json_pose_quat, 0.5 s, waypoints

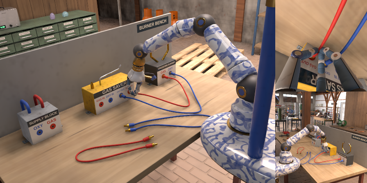R 647 126 61, 25 5 -97, -19 98 0, 3, tips 0 -17 146, 8 -1 149, -2 3 148. Base. Camera -432 975 743, 70 -57 -44, -65 -75 -6
{"arm": {"position": [0.647, 0.126, 0.061], "rotation": [0.129, -0.095, 0.987, 0.014], "gripper": 0.003, "thumb": [0.000, -0.017, 0.146], "index": [0.008, -0.001, 0.149], "middle": [-0.002, 0.003, 0.148]}, "base": [0.000, 0.000, 0.000]}

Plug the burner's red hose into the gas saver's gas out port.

{"arm": {"position": [0.644, 0.126, 0.060], "rotation": [0.126, -0.095, 0.987, 0.015], "gripper": 0.016, "thumb": [0.000, -0.028, 0.144], "index": [0.010, 0.006, 0.149], "middle": [-0.009, 0.006, 0.149]}, "base": [-0.001, 0.000, 0.000]}
